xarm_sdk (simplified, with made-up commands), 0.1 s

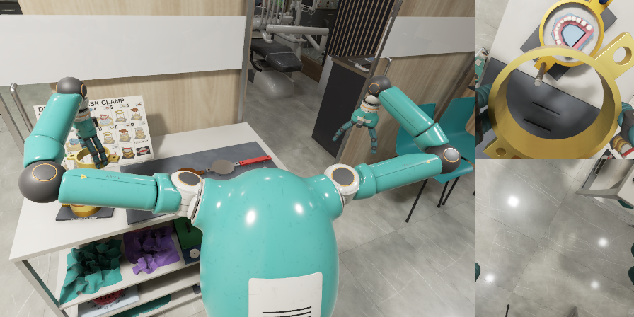R 324 -411 262, 0 0 -100, 67 74 0, 126, tips 0 -75 146, 12 74 147, -12 74 147. L 313 548 236, 0 0 -100, 76 65 0, 97, tips 0 59 146, 12 -56 147, -12 -56 147. Base. Camera -452 198 810, 78 -15 -61, -13 -99 8
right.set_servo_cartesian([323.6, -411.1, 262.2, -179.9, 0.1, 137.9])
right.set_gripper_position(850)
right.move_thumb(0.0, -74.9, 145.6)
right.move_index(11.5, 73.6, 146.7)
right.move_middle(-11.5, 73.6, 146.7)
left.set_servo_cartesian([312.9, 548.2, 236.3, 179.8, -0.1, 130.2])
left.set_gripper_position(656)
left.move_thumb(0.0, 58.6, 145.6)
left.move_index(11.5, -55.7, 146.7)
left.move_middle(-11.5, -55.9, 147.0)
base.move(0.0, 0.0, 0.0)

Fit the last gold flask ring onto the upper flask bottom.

right.set_servo_cartesian([323.8, -411.9, 261.8, -179.9, 0.2, 137.9])
left.set_servo_cartesian([313.5, 547.3, 237.9, 179.8, -0.2, 130.2])
left.set_gripper_position(557)
left.move_thumb(0.0, 23.0, 143.0)
left.move_index(11.5, -26.8, 145.7)
left.move_middle(-11.5, -28.0, 146.0)
base.move(-4.3, 9.3, 4.1)
